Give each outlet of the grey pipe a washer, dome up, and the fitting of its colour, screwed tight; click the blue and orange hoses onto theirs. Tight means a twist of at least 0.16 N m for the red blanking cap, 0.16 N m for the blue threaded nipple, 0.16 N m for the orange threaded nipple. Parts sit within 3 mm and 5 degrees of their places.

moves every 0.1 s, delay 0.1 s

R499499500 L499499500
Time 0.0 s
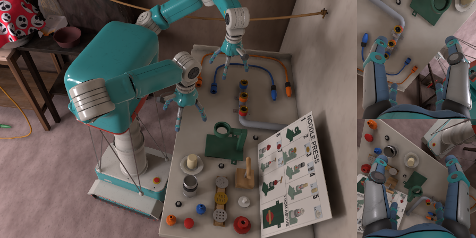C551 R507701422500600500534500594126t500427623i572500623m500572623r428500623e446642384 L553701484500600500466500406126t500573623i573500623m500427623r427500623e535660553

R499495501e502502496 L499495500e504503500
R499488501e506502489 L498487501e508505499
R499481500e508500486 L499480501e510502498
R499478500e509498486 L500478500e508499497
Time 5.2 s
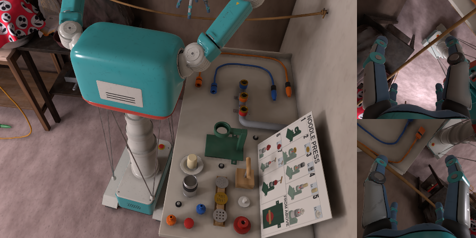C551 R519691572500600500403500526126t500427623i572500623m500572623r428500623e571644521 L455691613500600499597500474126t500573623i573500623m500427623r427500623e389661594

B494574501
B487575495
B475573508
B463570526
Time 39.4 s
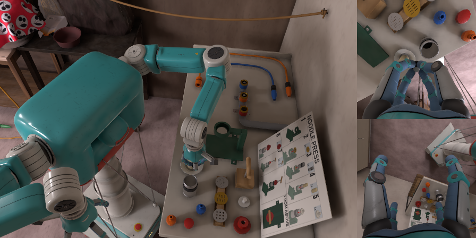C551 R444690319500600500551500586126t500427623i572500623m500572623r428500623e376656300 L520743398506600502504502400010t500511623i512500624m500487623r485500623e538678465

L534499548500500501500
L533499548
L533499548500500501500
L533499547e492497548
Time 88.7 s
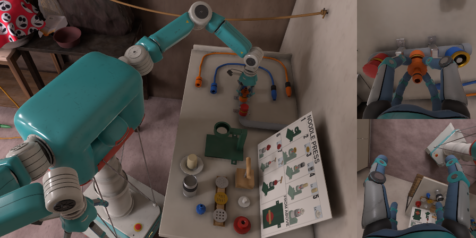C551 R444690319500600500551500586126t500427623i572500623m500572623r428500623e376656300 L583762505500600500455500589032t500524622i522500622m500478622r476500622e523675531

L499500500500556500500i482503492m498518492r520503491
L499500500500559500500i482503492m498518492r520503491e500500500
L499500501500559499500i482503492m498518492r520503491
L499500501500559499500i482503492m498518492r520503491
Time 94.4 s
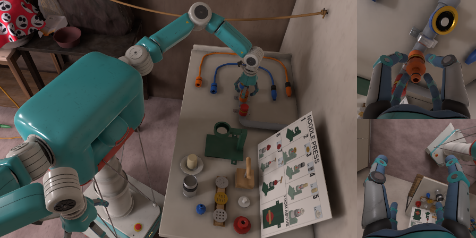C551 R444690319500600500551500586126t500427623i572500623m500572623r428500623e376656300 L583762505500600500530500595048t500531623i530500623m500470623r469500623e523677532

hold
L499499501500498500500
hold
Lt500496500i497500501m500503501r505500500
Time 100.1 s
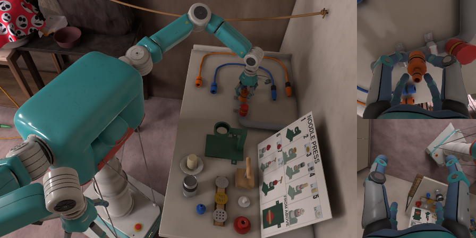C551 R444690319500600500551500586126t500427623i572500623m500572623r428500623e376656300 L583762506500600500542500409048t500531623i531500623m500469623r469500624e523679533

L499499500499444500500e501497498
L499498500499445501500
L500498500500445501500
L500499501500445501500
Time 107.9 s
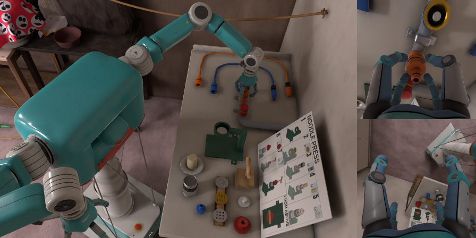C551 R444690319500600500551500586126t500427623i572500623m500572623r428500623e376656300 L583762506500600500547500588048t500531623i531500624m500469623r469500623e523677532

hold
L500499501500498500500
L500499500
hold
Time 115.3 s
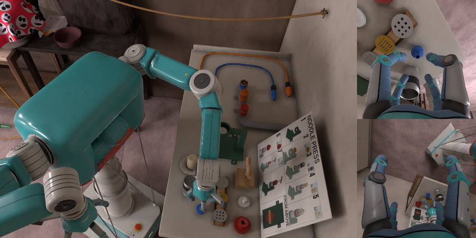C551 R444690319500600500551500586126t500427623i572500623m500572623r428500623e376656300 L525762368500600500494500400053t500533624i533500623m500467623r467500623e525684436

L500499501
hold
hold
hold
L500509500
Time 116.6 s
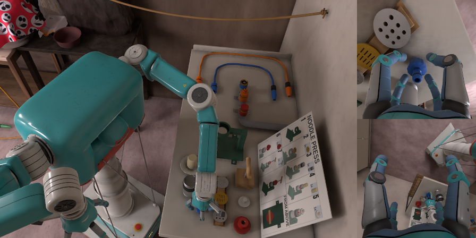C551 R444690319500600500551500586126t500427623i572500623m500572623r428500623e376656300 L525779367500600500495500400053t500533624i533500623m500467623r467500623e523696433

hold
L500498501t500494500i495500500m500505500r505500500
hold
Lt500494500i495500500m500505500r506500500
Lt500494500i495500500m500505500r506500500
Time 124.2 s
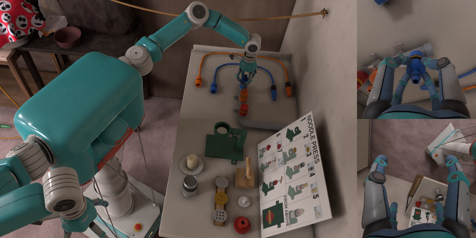C551 R444690319500600500551500586126t500427623i572500623m500572623r428500623e376656300 L586762528500600500483500599032t500521623i522500622m500476623r477500623e520678535

L499501500500559500500i480499491m498522490r522499489
L499501500500559500500i480499491m498522490r522499489
L499501500500559500500i480499491m498522490r522499489
L499501500501560499500i480499491m498522490r522499489
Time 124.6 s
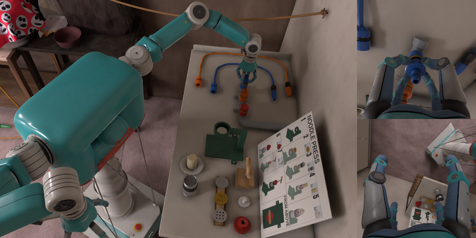C551 R444690319500600500551500586126t500427623i572500623m500572623r428500623e376656300 L586762528500600500565500576032t500521623i522500622m500476623r477500623e520678535

L499501500501560499500i480499491m498522490r522499489
L499501500500559500500i480499491m498522490r522499489
L499501500500559500500i480499491m498522490r522499489
L499501500501559500500i480499491m498522490r522499489e500499499
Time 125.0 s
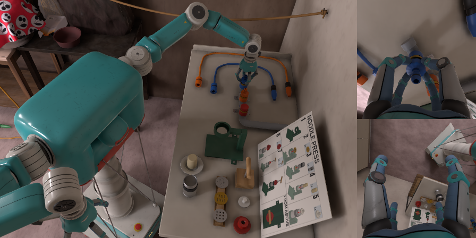C551 R444690319500600500551500586126t500427623i572500623m500572623r428500623e376656300 L586762528500600500600500499032t500521623i522500622m500476623r477500623e520680536

L499501501501559500500i480499491m498522490r522499489
L499500501500560500500i480499491m498522490r522499489
L499500501500560499500i480499490m498522490r522499489
L499501501500560499500i480499490m498522490r522499489
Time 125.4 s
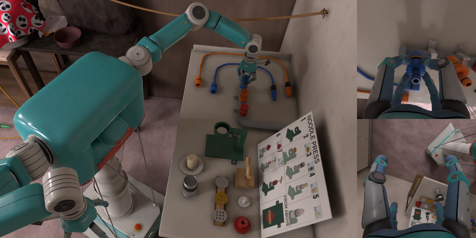C551 R444690319500600500551500586126t500427623i572500623m500572623r428500623e376656300 L586762527500600500563500422032t500521623i522500622m500476623r477500623e520680536

L499501501501559500500i480499491m498522490r522499489
L499500501501559500500i480499491m498522490r522499489
L499500501500559500500i480499491m498522490r522499490e500500500
L500500501500560499500i480499490m498522489r522499489
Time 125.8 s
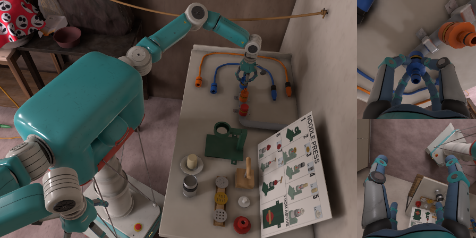C551 R444690319500600500551500586126t500427623i572500623m500572623r428500623e376656300 L586762527500600500481500402032t500521623i522500622m500476623r477500623e520681537

L500500501500560499500i480499490m497522490r522499489
L500500501500559499500i480499490m497522490r522499489
L500500501501560500500i480499490m497522490r522499489
L500500501501546500500i480499491m497522490r522499490
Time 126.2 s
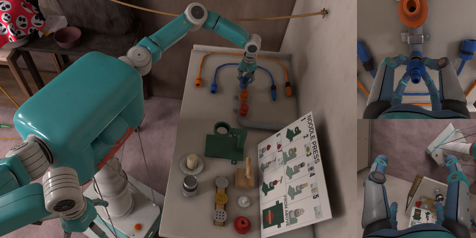C551 R444690319500600500551500586126t500427623i572500623m500572623r428500623e376656300 L586762527500600500412500452032t500521623i522500622m500476623r477500623e519681538

L500500500500523500500i480499490m497522490r522499489
Li480499490m497522490r522499489
Li480499490m497522490r522499489
Li480499491m497522490r522499490
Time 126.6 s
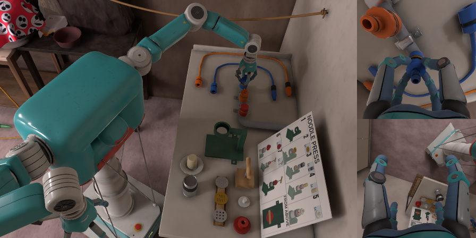C551 R444690319500600500551500586126t500427623i572500623m500572623r428500623e376656300 L586762528500600500400500492032t500521623i522500622m500476623r477500623e519682538

Lt500492497i489499496m499511496r512499496
L500500500500499500500t500499500i499500500m500501500r501500500
L500499500500498500500t500501500i501500500m500499500r499500500
L501499501500498500500t500503500i503500500m500498500r498500500
L501499501500492500500t500504500i503500500m500497500r497500500
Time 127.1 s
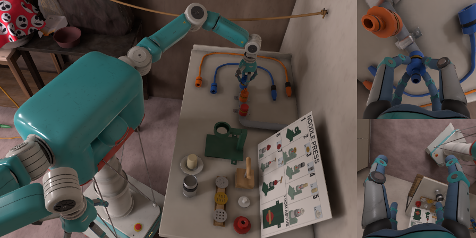C551 R444690319500600500551500586126t500427623i572500623m500572623r428500623e376656300 L586762528500600500400500491036t500523624i524500623m500474623r475500624e519682538

L500498501500481500500t500508500i507500500m500493500r493500500
L499497500500468500500t500507499m500496500r495500500e500495498
L499498500500456500500t500504499i503500500
L500498500499447500500i501500500
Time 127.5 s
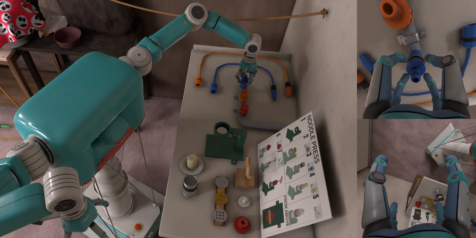C551 R444690319500600500551500586126t500427623i572500623m500572623r428500623e376656300 L586762528500600500410500457048t500531623i530500623m500469623r470500624e519681537

L500499501499444500500
L500499501500445500500
L499499500500444501500
L499498500500444501500
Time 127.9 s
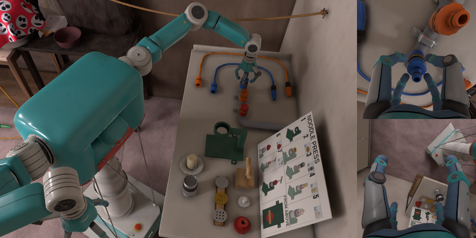C551 R444690319500600500551500586126t500427623i572500623m500572623r428500623e376656300 L586762528500600500470500404048t500531623i531500623m500469623r470500624e519680537

L500499500500444500500
L500499500500445500500e501497498
L499499500500444500500
L499498500499444500500
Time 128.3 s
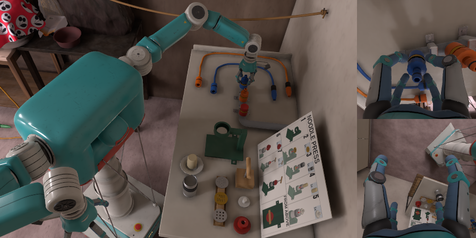C551 R444690319500600500551500586126t500427623i572500623m500572623r428500623e376656300 L586762528500600500551500414048t500531623i531500623m500469623r470500624e520680537

L499499501499444500500
L500499500500445501500
L500499500500444501500
L500499500500444500500e501496497
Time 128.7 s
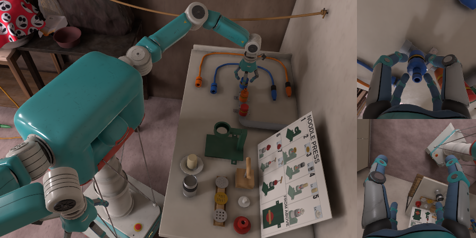C551 R444690319500600500551500586126t500427623i572500623m500572623r428500623e376656300 L586762528500600500598500480048t500531623i531500623m500469623r470500624e520680537

L499498501500444500500
L499498500500445500500
L499499500499445501500
L500499500499445501500
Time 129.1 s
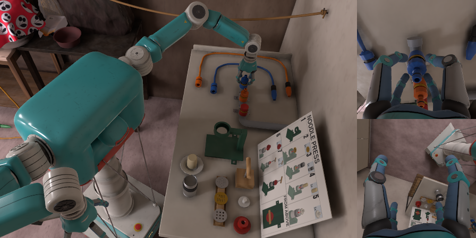C551 R444690319500600500551500586126t500427623i572500623m500572623r428500623e376656300 L586762528500600500581500559048t500531623i531500623m500469623r470500624e520678536

L500499500500444501500
L500499500500444500500
L499499501500445500500e501496498
L499498501500456500500
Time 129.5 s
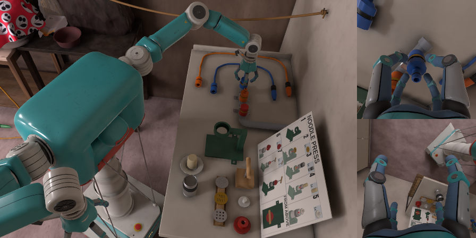C551 R444690319500600500551500586126t500427623i572500623m500572623r428500623e376656300 L586762528500600500511500599048t500531623i531500623m500469623r470500624e520678536

L500498500500479500500
hold
hold
L500498500500500500500
hold
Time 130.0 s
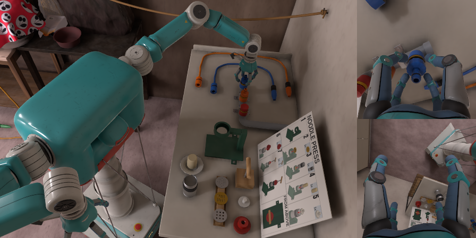C551 R444690319500600500551500586126t500427623i572500623m500572623r428500623e376656300 L586762528500600500482500598048t500531623i531500623m500469623r470500624e520677535

hold
L499499500500501500500t500496500i495500500m500505500r506500499
L499499500500502500500
L499499501500502500500t500496500i495500500m500505500r506500500
L500499501500503500500t500496500i495500500m500505500r505500500
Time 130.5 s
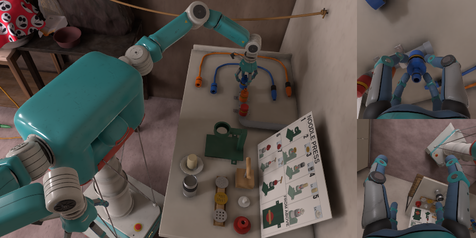C551 R444690319500600500551500586126t500427623i572500623m500572623r428500623e376656300 L586762528500600500483500599043t500528623i528500623m500472623r473500623e521677535

L500499500500504500500t500496500i495500500m500505500r505500500
L499499500500507500500t500496500i495500500m500501500r499500500
L499499500500516500500t500496501i500500499
L499499500500526500500t500495499i492500497m500509497r510500497
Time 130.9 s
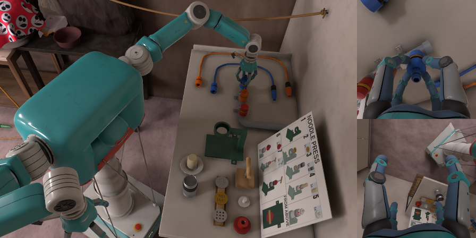C551 R444690319500600500551500586126t500427623i572500623m500572623r428500623e376656300 L586762528500600500490500599036t500524623i524500624m500475624r476500624e521677535

L500499500500538499500t500491495i485500493m500517492r519500492
L500499500500549499500t500490495i484500494m500517493r519500492
L500499500500554500500i485500494r517500493
L500498501500555500500
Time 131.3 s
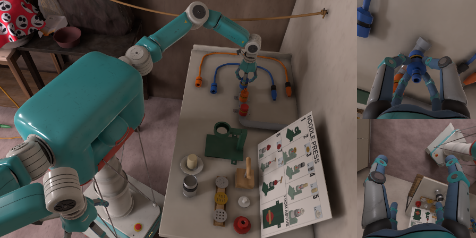C551 R444690319500600500551500586126t500427623i572500623m500572623r428500623e376656300 L586762528500600500543500590033t500523623i523500623m500477623r477500623e520678536

L500498500500554499500i485500494
L499498500500555499500t500490495i484500493m500517493r518500492
L499498500500555499500e500499500
L500498500500556499500t500489495r519500492
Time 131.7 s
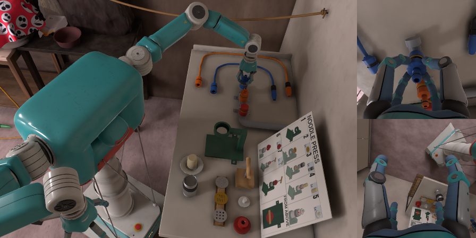C551 R444690319500600500551500586126t500427623i572500623m500572623r428500623e376656300 L586762528500600500595500531033t500523623i523500623m500477623r477500623e520679536

L500498500501556499500i483500493m499517492r519500491
L499498500501556499500m499518492
L499498500500555500500t500488495m499518492r520500491
L499498500500555500500i482500492m499519492
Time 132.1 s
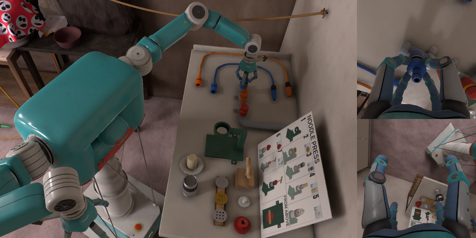C551 R444690319500600500551500586126t500427623i572500623m500572623r428500623e376656300 L586762528500600501587500450032t500523623i523500623m500477623r477500623e520680537

L499498500500555499500m499519492
L499498500500555499500i481500491m499519491r521500490
L499498500500556500500t500487494m499520491e501500499
L499498500500556500500m499520491r522500490
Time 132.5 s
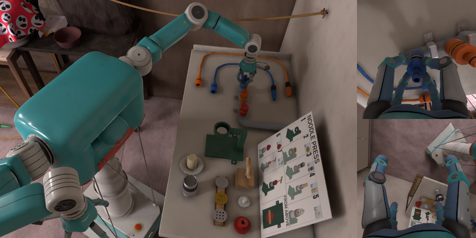C551 R444690319500600500551500586126t500427623i572500623m500572623r428500623e376656300 L586762528500600500523500403032t500523623i523500623m500477623r477500623e519681537

L499498500500555499500i480500491m499520491
L499498501500555499500t500486494m499521490r523500489
L499498501500555499500
L499498501500556500500
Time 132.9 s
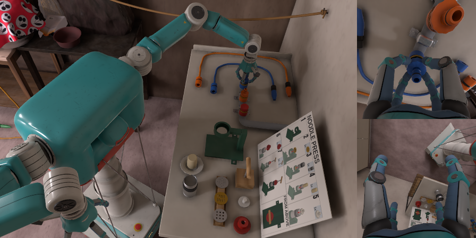C551 R444690319500600500551500586126t500427623i572500623m500572623r428500623e376656300 L586762528500600500444500417032t500523623i523500623m500477623r477500623e519681537

L499498501500555500500e500499499
L499498501500551499500m499521490r522500489
L499498500500533499500i479500490m499521490
L499498501500512500500m499521490
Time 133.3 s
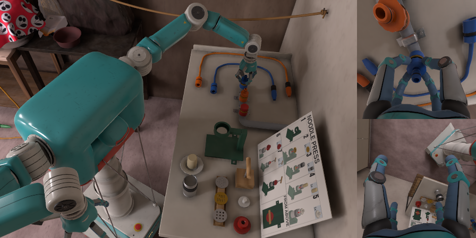C551 R444691319500600500551500586126t500427623i572500623m500572623r428500623e376656300 L586762528500600500402500483032t500523623i523500623m500477623r477500623e519681537

Lm499521490
Lm499521490
Lt500490495i484500493m499516493r517500492
L499498501500499500500t500496499i494500498m500506498r506500498
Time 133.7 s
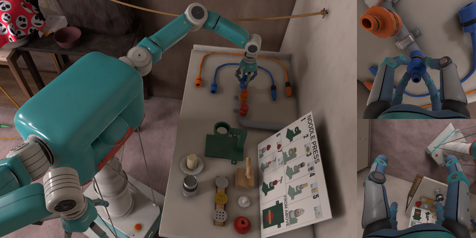C551 R444690319500600500551500586126t500427623i572500623m500572623r428500623e376656300 L586762528500600500400500493032t500523623i523500623m500477623r477500623e519681537

L499498501500498500500t500501500i501500500m500499500r499500500
L499498501500498500500t500502500i502500500m500498500r498500500
L500498501500496500500t500503500i503500500m500497500r497500500
L500499500500487500500t500504500i503500500m500496500r496500500
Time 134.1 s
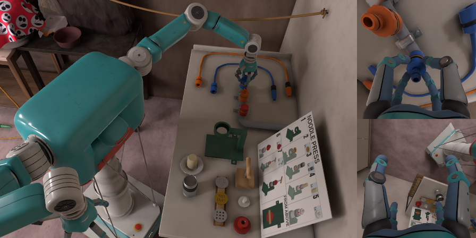C551 R444690319500600500551500586126t500427623i572500623m500572623r428500623e376656300 L586762528500600500400500491037t500525623i525500623m500475623r475500623e519681537

L500499499500475500500t500505500i505500500m500495500r494500500
L499499500500462500500
L499499500500451500500
L499499500499445500500r499500500
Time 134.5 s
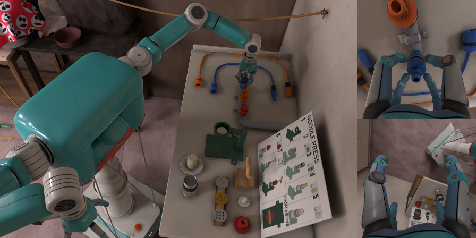C551 R444690319500600500551500586126t500427623i572500623m500572623r428500623e376656300 L586762528500600500414500448046t500530623i530500623m500470623r470500623e519681537

L500499500499444500500e501497498
L500498500499445501500
L500498500500445501500
L499499500500445501500
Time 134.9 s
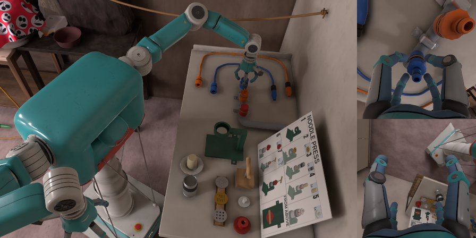C551 R444690319500600500551500586126t500427623i572500623m500572623r428500623e376656300 L586762528500600500480500402047t500530623i531500623m500470623r469500623e520680537

L499499500500445500500
L499498500500445500500
L500498501500444500500
L500499501499444500500e501497498
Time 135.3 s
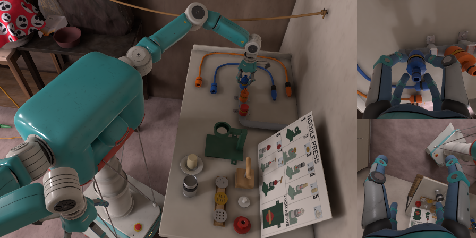C551 R444690319500600500551500586126t500427623i572500623m500572623r428500623e376656300 L586762528500600500559500419047t500530623i531500623m500470623r469500623e520680537

L499499500499444500500
L500498499500445500500
L499499501500445501500
L500499501500444501500
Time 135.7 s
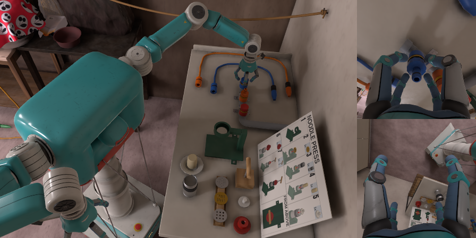C551 R444690319500600500551500586126t500427623i572500623m500572623r428500623e376656300 L586762528500600500599500489047t500530623i531500623m500470623r469500623e520679536

L500499500500444501500
L499499500500444500500e501495497
L499499500500444500500
L500498500499445500500
